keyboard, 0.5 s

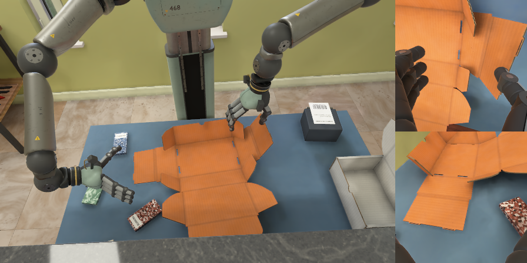R -277 762 474, 87 37 32, 35 -1 -94, 126, tips 0 -102 125, 23 102 129, 0 102 129, -23 103 129. L 128 690 611, -16 99 -2, 98 16 15, 95, tips 0 57 145, 23 -56 147, 0 -56 147, -23 -56 147. Base. Camera 858, -4 77 64, 100 6 0

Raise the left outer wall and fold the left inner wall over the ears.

R> d6 f5 s4 e1 L> a93 f41 s8 i1 l6 z5
